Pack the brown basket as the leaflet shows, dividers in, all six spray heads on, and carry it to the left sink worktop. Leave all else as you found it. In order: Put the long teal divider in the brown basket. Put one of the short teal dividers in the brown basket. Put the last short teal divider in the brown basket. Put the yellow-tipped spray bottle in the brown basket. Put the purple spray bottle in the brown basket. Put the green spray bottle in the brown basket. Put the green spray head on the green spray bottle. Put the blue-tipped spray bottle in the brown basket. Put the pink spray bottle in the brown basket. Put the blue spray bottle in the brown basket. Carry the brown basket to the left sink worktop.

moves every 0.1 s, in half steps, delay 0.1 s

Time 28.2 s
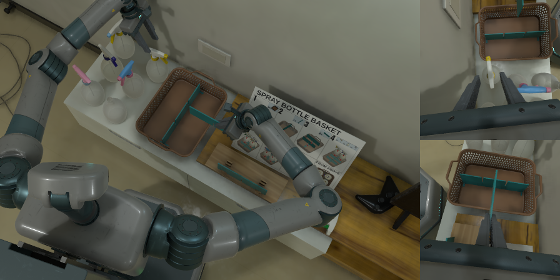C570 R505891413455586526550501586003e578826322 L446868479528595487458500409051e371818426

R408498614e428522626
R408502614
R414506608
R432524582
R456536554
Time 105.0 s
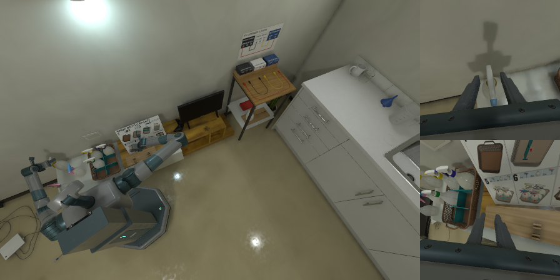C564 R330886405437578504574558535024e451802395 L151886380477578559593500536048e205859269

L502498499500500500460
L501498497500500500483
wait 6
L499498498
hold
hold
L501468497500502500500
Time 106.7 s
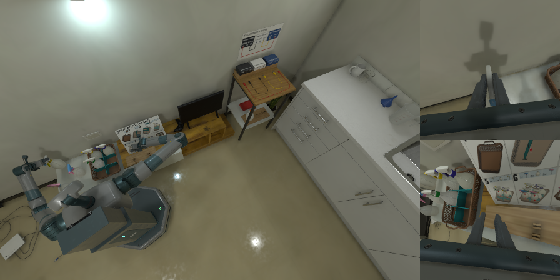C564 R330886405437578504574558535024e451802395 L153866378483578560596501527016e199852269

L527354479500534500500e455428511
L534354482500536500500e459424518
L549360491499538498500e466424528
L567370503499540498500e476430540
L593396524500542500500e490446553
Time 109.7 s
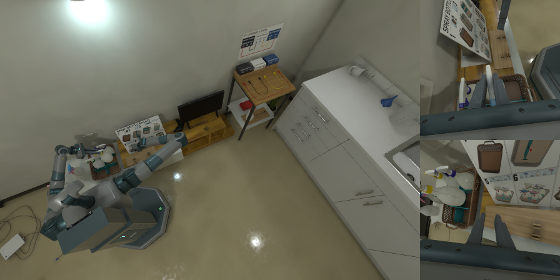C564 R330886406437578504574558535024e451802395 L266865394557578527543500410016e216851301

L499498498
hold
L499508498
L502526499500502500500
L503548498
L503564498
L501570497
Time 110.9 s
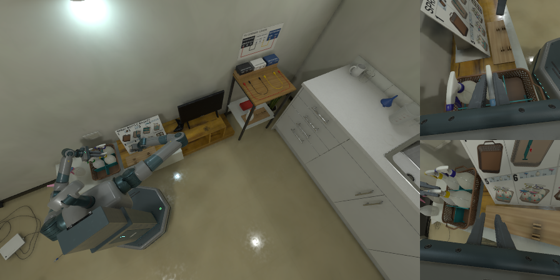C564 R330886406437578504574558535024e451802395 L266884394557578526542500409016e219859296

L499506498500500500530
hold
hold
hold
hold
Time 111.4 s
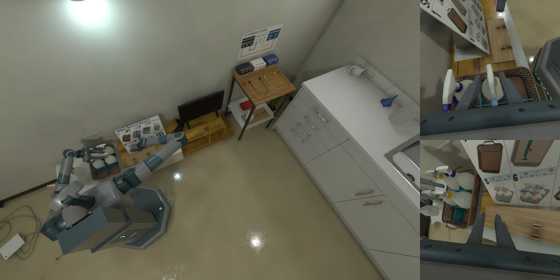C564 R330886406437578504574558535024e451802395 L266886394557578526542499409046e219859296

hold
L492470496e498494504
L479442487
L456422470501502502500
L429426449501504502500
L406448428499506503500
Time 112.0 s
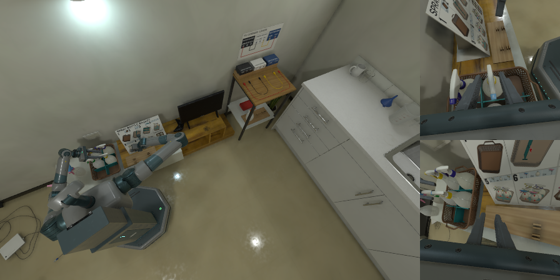C564 R330886406437578504574558535024e451802395 L260876390557578526541500409046e214855295

L393468415499508503500e439478435
L387482410499510503500e442482428
L386488405498510501500e444482424
L386490405497510502500e443474422
L386490405498510504503e434454416
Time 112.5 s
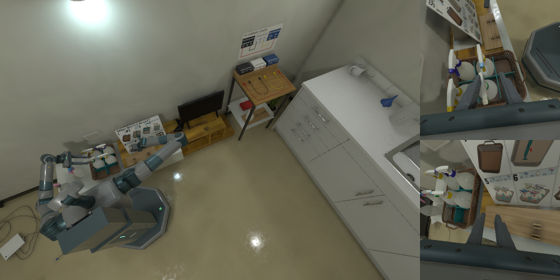C564 R330886405437578504574558535024e451802395 L237871372557579522536500407046e202851279

L384490407498510504500e436448415
L383490405498510504500e442448416
L384490407498510504500e444442417
L386490405498510504500e451442420
L384490407499510503500e458444427
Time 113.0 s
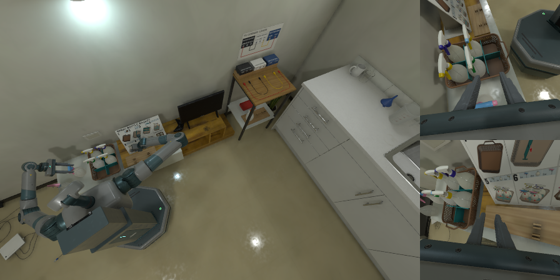C564 R330886405437578504574558535024e451802395 L213869353556581517529500404049e189840261

L384490407499510503500e461438427
L384490407498510504500e467440436
L384490407498510504500e469436439
L387492407498510504500e474440447
L393500413498510504500e481450457
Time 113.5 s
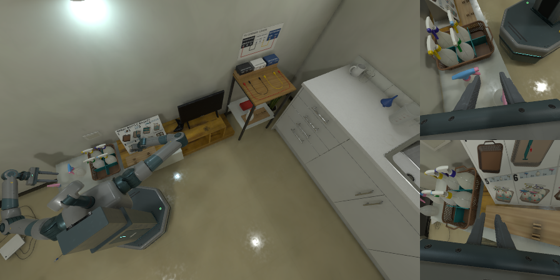C564 R330886405437578504574558535024e451802395 L189868333555583513522500402049e182827246

L423518431498508504500
L457536457498506504500
L486534478499504503500
L496520491
hold
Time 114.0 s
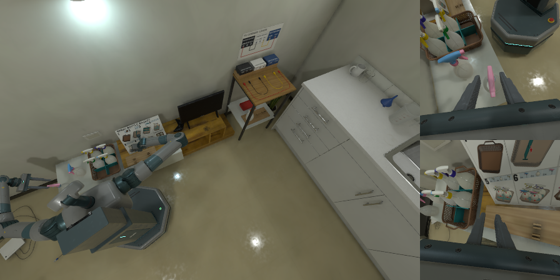C564 R330886405437578504574558535024e451802395 L179873324554583510518500402049e181825242

hold
hold
L506516501
L510534501
L516550502
L516556502
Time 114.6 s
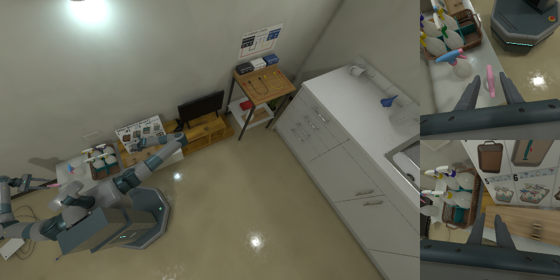C564 R330886405437578504574558535024e451802395 L180876324554584510518500402049e182826241

L514550503
L512542499
L507528500
L504514499
hold
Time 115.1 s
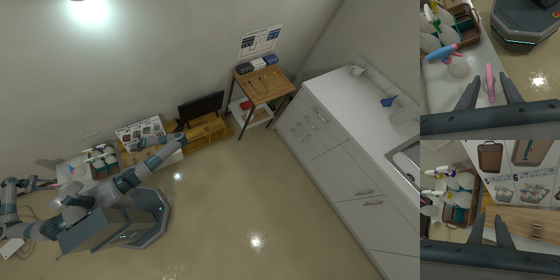C564 R330886405437578504574558535024e451802395 L182885324554584510518500402049e183830241

hold
L502500499500500500460
L502498499500500500460
L502498499500500500460
L502498499500500500480
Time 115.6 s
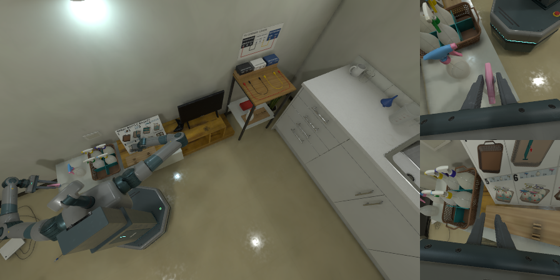C564 R330886405437578504574558535024e451802395 L183886325554584510518500402019e184830241

hold
hold
L502470499
L506440501
L523412506500498500500
L549404513500494500500
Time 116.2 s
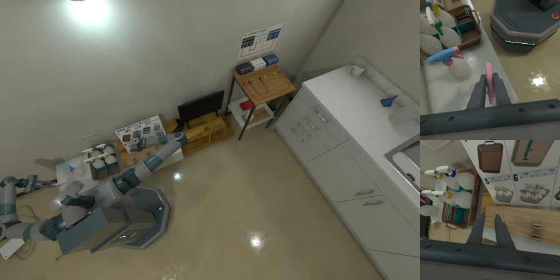C564 R330886405437578504574558535024e451802395 L184879325554584510518500402019e182828241

L583422519500492500500
L609442523502492499500
L627462528501492497500
L633468529501492497500
L635472532501492497500
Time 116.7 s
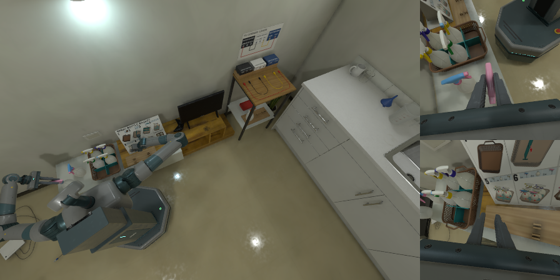C564 R330886405437578504574558535024e451802395 L205867330552584513524500403019e182827239

L633472536501492497500
L632472542501492497500
L629470548501492497500
L626470555502492499500
L622470560502494499500
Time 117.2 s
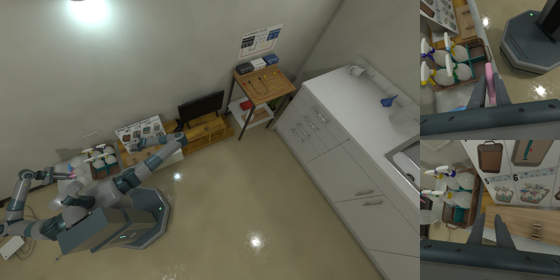C564 R330886405437578504574558535024e451802395 L232861340552584516530500405019e184830249

L619470567502492499500
L617470571499492498500
L613470576500492500500
L609470581502492499500
L606474583502492499500
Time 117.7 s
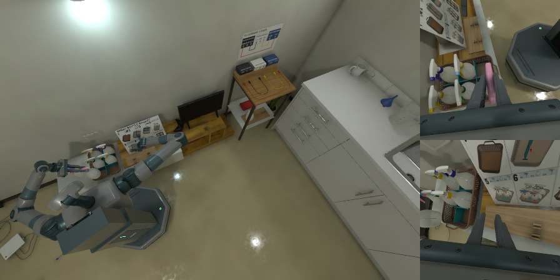C564 R330886406437578504574558535024e451802395 L256855355551584518535499406019e189833272

L603486582502492499500
L595516576502490499500
L583548562502490499500
L558564543502492499500
L534564523502494499500
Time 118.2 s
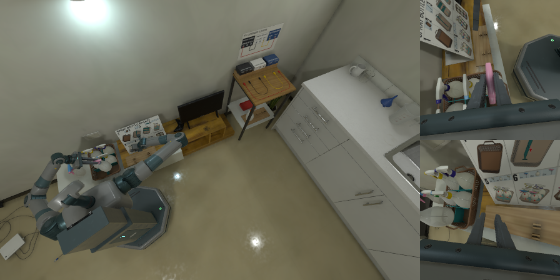C564 R330886406437578504574558535024e451802395 L275860370550584522540499409019e198837291

L516544509
hold
hold
hold
hold
L499518498
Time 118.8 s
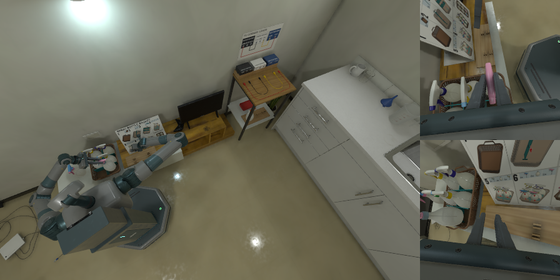C564 R330886406437578504574558535024e451802395 L277865372550583523542500409019e200841290

L499538498501498502500
L499560498
L499568498
L499572498
L499568498500500500500
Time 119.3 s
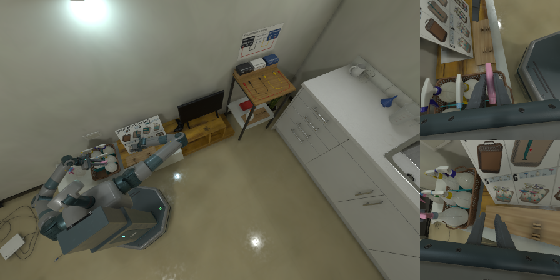C564 R330886406437578504574558535024e451802395 L277877372549584523543500410019e202846287

L501556497
L499542498
L499524498
L499512498500500500527
hold
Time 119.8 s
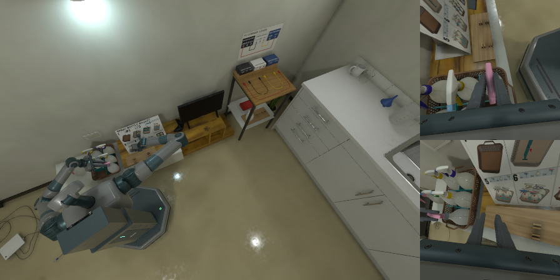C564 R330886406437578504574558535024e451802395 L276885372550584523542500409030e203850284

hold
hold
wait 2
L495470496
L486444493500498500500
L462424490502488499500
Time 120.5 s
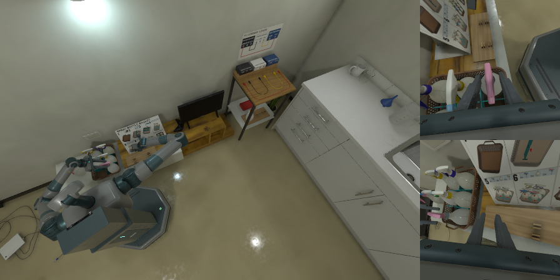C564 R330886406437578504574558535024e451802395 L276882371549584523543500410046e203849284

L441424487502476499500
L425444485502464499500
L419466487500456500500
L417484488500454500500
L416490489502452499500
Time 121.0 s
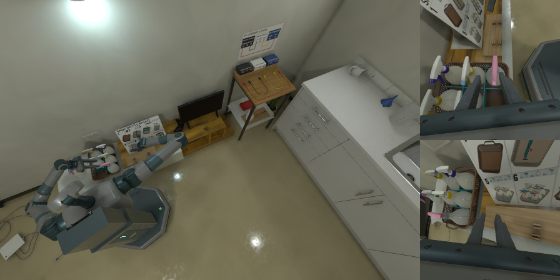C564 R330886405437578504574558535024e451802395 L261872369543584535563500423046e195844275

L416492489502452499500
L416490489503452501500
L416492489501452502500
L415492487502452499503
L415492487502452499500
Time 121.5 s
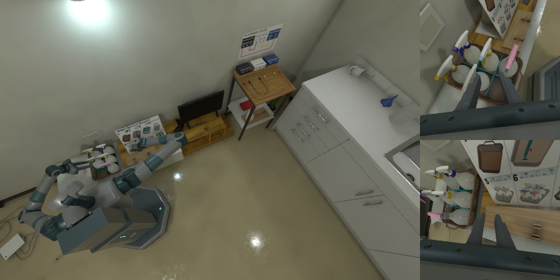C564 R330886406437578504574558535024e451802395 L244870367528583548586501449049e191843262

L413492486502452499500
L413492486501452502500
L413492486501452502500
L413492486501452502500
L412492484502452499500
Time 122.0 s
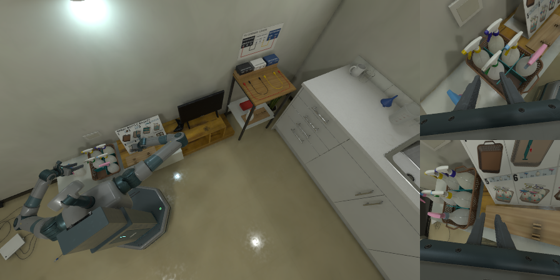C564 R330886406437578504574558535024e451802395 L226869364510583556598501481049e189842252

L412492484502452499500
L412492484503452501500
L415492485501452502500
L418496485501452502500
L427506489501452502500
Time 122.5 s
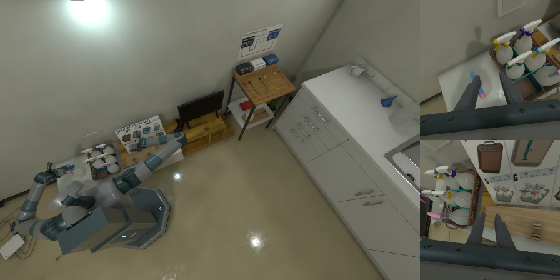C564 R330886405437578504574558535024e451802395 L208868361491582557599500516049e189842247

L440518492501454502500
L460528498501462502500
L476528500500470500500
L489520502500482500500
hold
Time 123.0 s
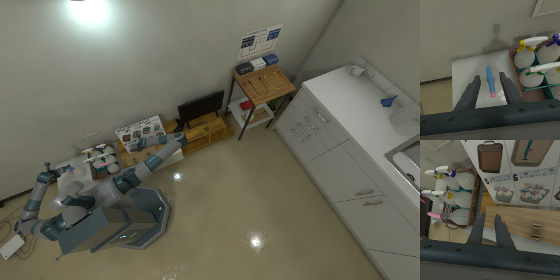C564 R330886406437578504574558535024e451802395 L199873361477582552591500541049e191846249

hold
hold
hold
L499516503
L497534507
L495552511
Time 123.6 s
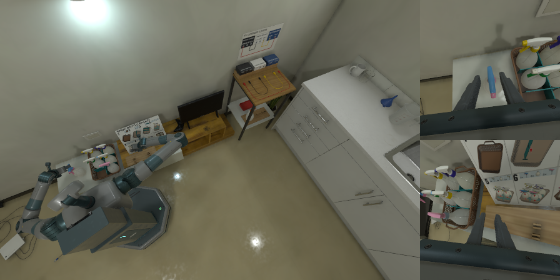C564 R330886405437578504574558535024e451802395 L199874361476582552591500542049e192847249

L493556512
L495550511
L496540508
L498528504
hold
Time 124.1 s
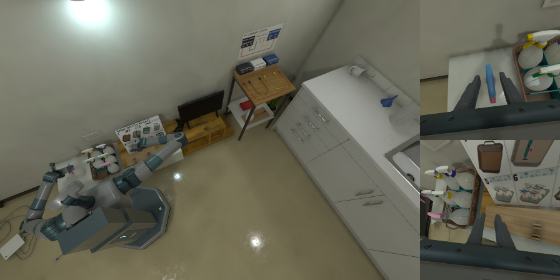C564 R330886405437578504574558535024e451802395 L198885363476582552591500542049e195851248

hold
hold
L499498498500500500460
L499498498500500500460
L499498498500500500460
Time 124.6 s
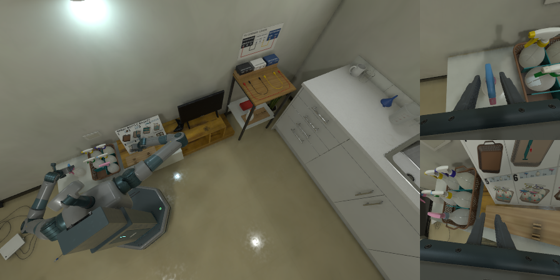C564 R330886405437578504574558535024e451802395 L198886364476582552591501542020e195851248

L500498500500500500480
hold
hold
hold
hold
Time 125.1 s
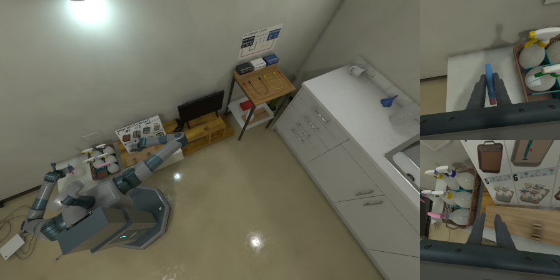C564 R330886405437578504574558535024e451802395 L198886364476582552591501542019e195851249

L502470499502504499500
L506440498502510499500
L512416499503522501500
L519412499501536502500
L524418496501546502500
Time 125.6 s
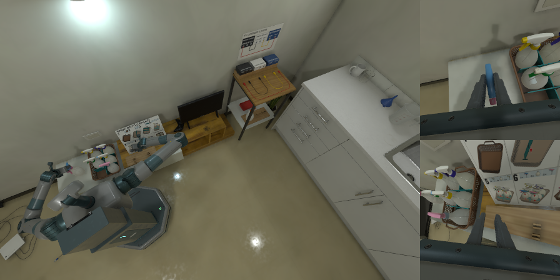C564 R330886405437578504574558535024e451802395 L199875364481582554595500532019e192846249

L532426493500550500500
L540438485500550500500
L549448479500550500500
L556462469502550499500
L563472465502550499500
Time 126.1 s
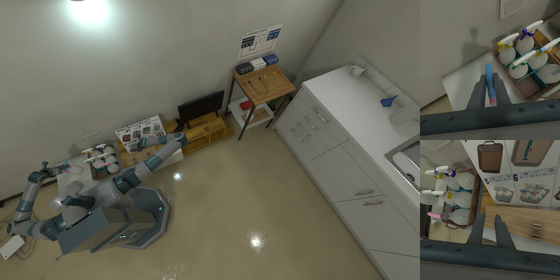C564 R330886405437578504574558535024e451802395 L208863361502582557600500496019e186837245

L570482460500550500500
L575488464500550500500
L578492469500552500500
L578492476500552500500
L578492486500552500500
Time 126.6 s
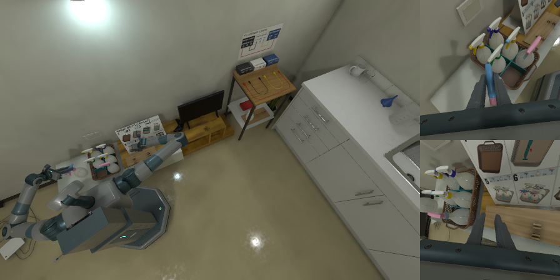C564 R330886405437578504574558535024e451802395 L223861354522582553592501461019e185834242

L578492494500550500500
L578492505499550498500
L578492513501550497500
L578492520502550499500
L576496524502550499500
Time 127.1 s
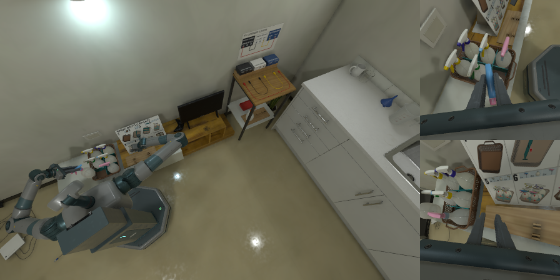C564 R330886406437578504574558535024e451802395 L239860356540582541572500430019e186835253

L568506522500550500500
L556518518500548500500
L539528512502540499500
L525528505502530499500
L512520499502518499500
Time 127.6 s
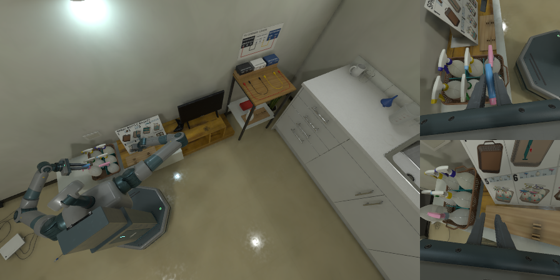C564 R330886406437578504574558535024e451802395 L250864360551582526546500411019e190838266

hold
L501502497
hold
hold
L499516498
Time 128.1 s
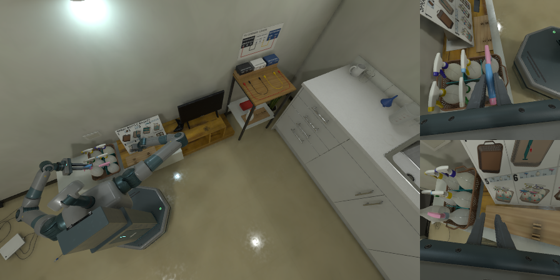C564 R330886406437578504574558535024e451802395 L251865360552581525543500410019e190839267

L499538498
L499558498
L501568497
L501570497
L501568497
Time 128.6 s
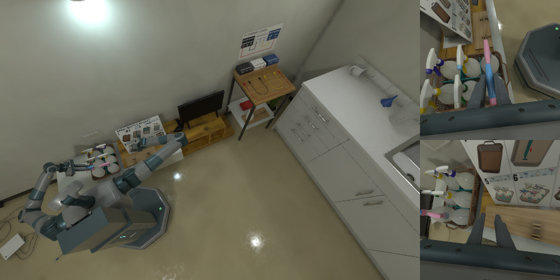C564 R330886406437578504574558535024e451802395 L251877360552581525543500410019e192844264

L499556498
L499542498498500501500
L499522498
L501510497498500501527
hold
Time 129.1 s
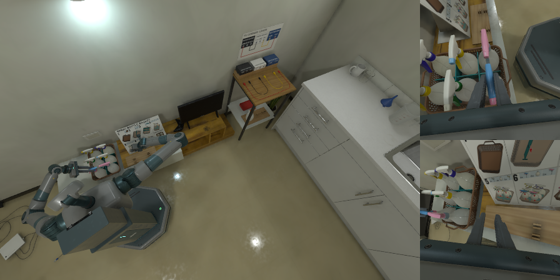C564 R330886406437578504574558535024e451802395 L251885360552582524543500410036e194847263

hold
L499500498
hold
hold
R473508492 L492470496
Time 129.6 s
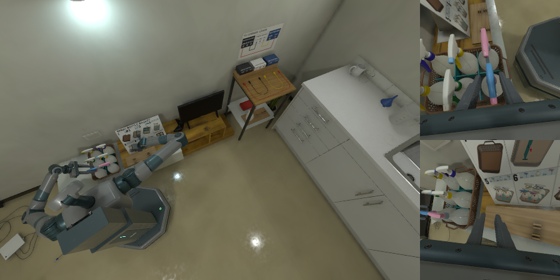C564 R330886406437578504574558535024e451802395 L251885360552582524543499410046e194847263

R442518486 L483444492503502501497
R405532477e421574551 L460428491509510506500
R385540471e398590556 L438436491515518512496
R371544469e383600555 L422460492520528515500
R368546468e374604546 L415486495524532518497
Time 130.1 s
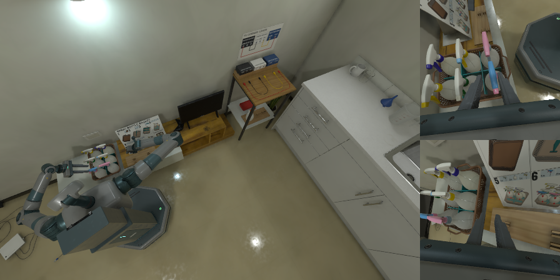C564 R312892401437578504574558535024e436816404 L242875358550583526535508407039e190840261

R371550469e374602534 L416502496528534520500
R379554470e377596522 L416510496528534520497
R407558476e405580509 L418512497529534522500
R441556484e437560499 L421514500526534521497
R472540490e468536495 L428516505527534523500
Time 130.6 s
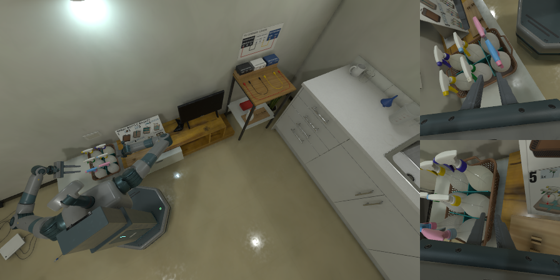C564 R289904396438578504574557535024e413835408 L224876358545584530508530405030e187837254

R489520495e485518496 L435518507527534523500
Re494506499 L445524511527534523500
L453528512527534523496
L463532517526534521500
L471534522526534521500
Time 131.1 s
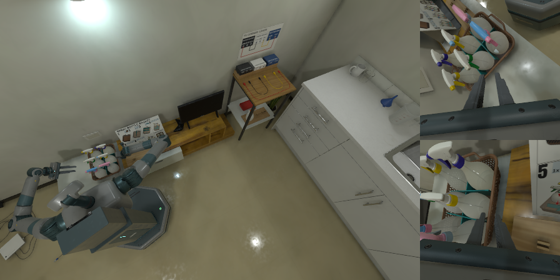C564 R288907395437578504574558535024e412837408 L213882360540584536479547414026e187838252

L481540525527534523500
L490544528529534522500
L500548532529534522500
L506552534529534522500
L516556538527534523500
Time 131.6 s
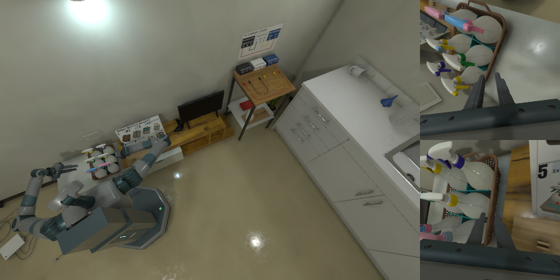C564 R288907395437578504574558535024e412837408 L210891366537582543452557433026e190842252

L523558542527534523500
L527558544526534521500
L528558542525532519500
L525550537523526516500
L521538527519520514500
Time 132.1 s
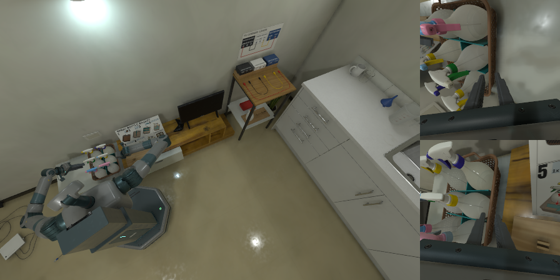C564 R288907395437578504574558535024e412837408 L216904375537579549430558458026e195849257

L513522515511512509500
hold
L501500502
hold
hold
R490512499 L507512507
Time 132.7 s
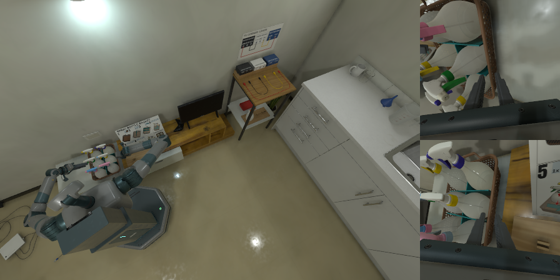C564 R288907395437578504574558535024e412837408 L217907377536578551426557465026e196851258

R478526500 L514526517
R469538501 L519538525
R468540502 L519540525
R471536503 L518534524
R475530502e470520498 L515530519
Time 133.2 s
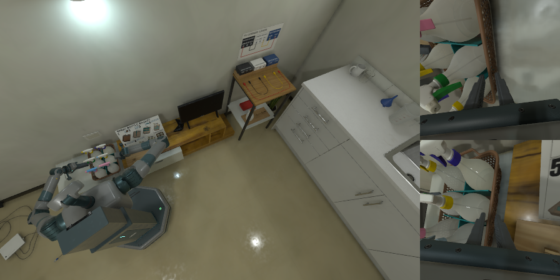C564 R282914396437578504574558535024e406842407 L220914382536578551426557465026e199855263

R481518501e477512498 L511520512
R490510499e486506500 L507512507
Re493502500
hold
hold
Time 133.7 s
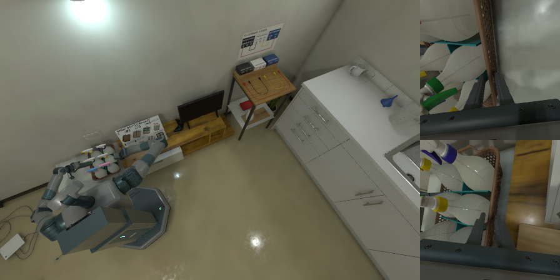C564 R280917396437578504574558535024e404844407 L222917384536578551426557465026e201856265

R500498500500502500476 L499498498500500500474
hold
hold
hold
hold
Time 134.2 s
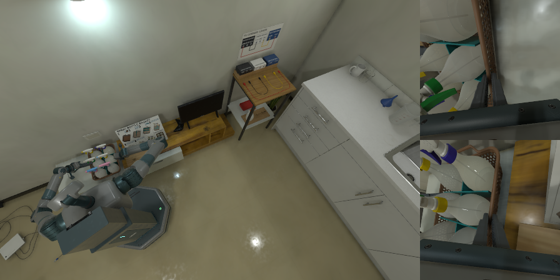C564 R280917396438579505575557535010e403844407 L221917384535579550425556465010e201856265

hold
R499472498 L502472499
R499446498 L502446499
R499410498499500506500e511460519 L502408499
R501388497499498506500e512448525 L504386495502498496500
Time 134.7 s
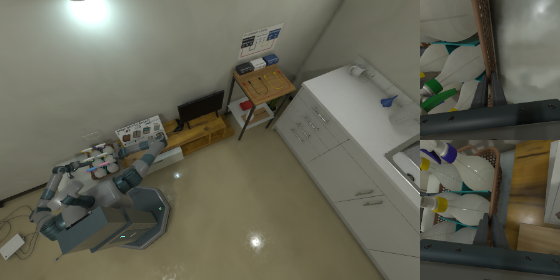C564 R280911396439579505575556535010e403841408 L221911383535579550425555464010e199853265

R502372496499496506500e512438528 L505370489504496495500
R502364496e512434528 L506364487504494495500
R503360493498496504500e506432527 L506360484504494495500
R503360493498494504500e507434524 L506358484502494496500
R501360494e507432524 L506358484502494496500
